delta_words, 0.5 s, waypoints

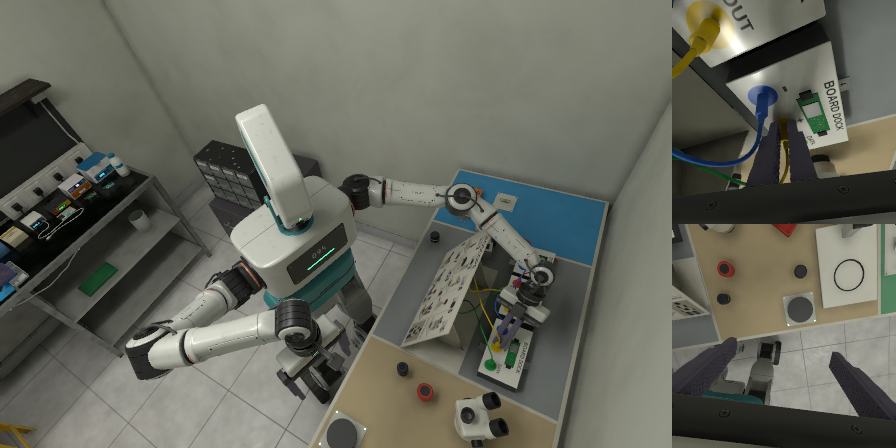R -183 851 307, 0 100 0, -75 0 -66, 128. L 295 1167 475, -43 82 -37, 69 3 -73, 11. Base. Camera 1229, -13 74 65, 98 18 0

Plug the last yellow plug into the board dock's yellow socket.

R right 0 L right 1 up 7 away 1 tipaway 0 open 20 B500500500
